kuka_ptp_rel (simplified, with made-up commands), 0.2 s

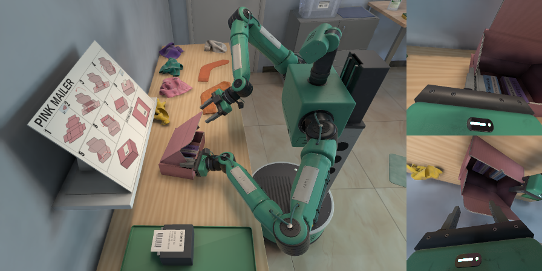R joints 131 8 -110 116 -112 71 87, 538 77 1032, 78 11 -62, -36 88 -30, 70. L joints 72 67 -88 127 -2 -52 87, 632 266 897, 95 -15 -26, -16 -99 0, 2. Torso joints 498. Base. Camera 448 939 1734, 9 -71 -70, -100 -7 -5

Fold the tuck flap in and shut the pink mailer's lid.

R: PTP_REL {A1 0.53, A2 1.03, A3 1.31, A4 -3.83, A5 6.92, A6 -2.69, A7 -13.22}
R: GRIP(84.1)
L: PTP_REL {A1 -0.15, A2 -0.01, A3 -0.03, A4 -0.04, A5 -0.23, A6 0.04, A7 0.14}
L: GRIP(0.0)
SET_torso({t1 1.2})
